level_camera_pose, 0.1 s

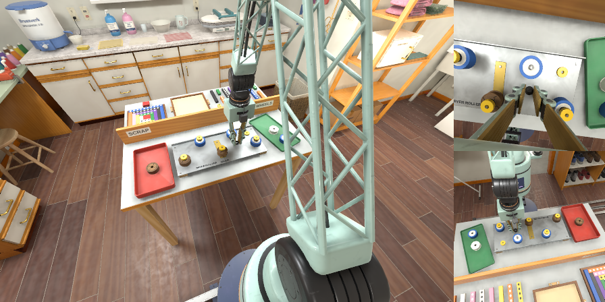R 53 665 642, 0 100 0, 94 0 34, 23. Camera 707, 0 76 65, 100 0 0
R513666411500600500594500534023

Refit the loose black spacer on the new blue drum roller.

R512655413500600500594500534012
